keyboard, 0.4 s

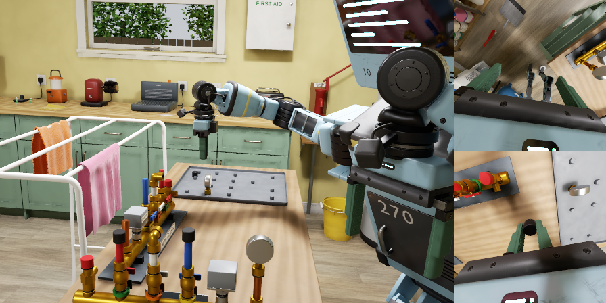R -68 347 1314, 1 100 0, 15 0 99, 24. L 214 232 464, 0 100 0, -50 0 87, 110. Base. Camera 556, 1 25 97, 100 -4 0

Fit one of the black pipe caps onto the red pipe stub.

R> a61 r12 s65 x11
